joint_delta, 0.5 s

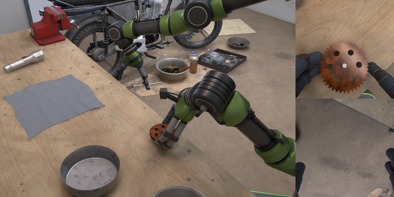R joints 9 58 19 6 -114 8, 679 -303 790, 4 0 -100, 96 -29 4, 126, tips 0 -75 146, 12 74 147, -12 74 147. L joints 2 -3 136 42 -101 97, 487 160 932, 50 -1 -87, -1 -100 0, 72, tips 0 45 145, 12 -44 147, -12 -44 147. Torso joints 556. Camera 429 787 1488, 14 -81 -58, -99 -16 0

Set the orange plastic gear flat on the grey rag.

R500502495500503500500 L445606450455491579485t500497500i500503500m500503500
